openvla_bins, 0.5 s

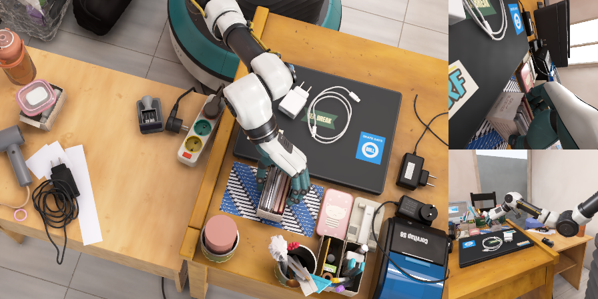R 110 82 1325, -18 82 55, 97 24 -5, 48, tips 16 12 124, 21 75 125, 4 75 125, -12 74 122, -28 72 109. Camera 1447, 4 -33 -94

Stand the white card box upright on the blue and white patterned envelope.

128 128 128 128 128 128 208 128 114 128 128 144 128 128 143 128 128 143 128 128 146 126
